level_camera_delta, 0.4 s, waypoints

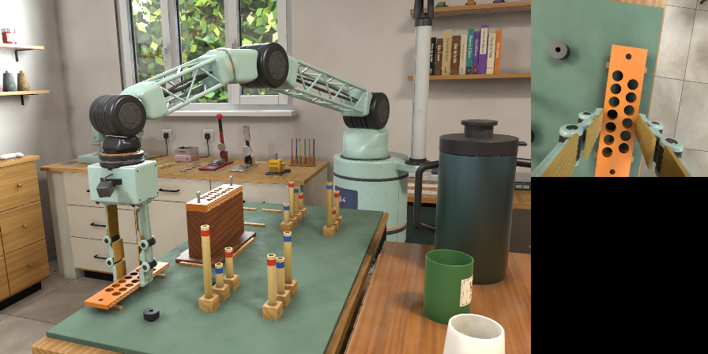R -300 400 945, 0 100 0, -94 0 35, 54. Base. Camera 453, -1 20 98, 100 3 0

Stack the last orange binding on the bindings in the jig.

R520374530500500500489 B500500500
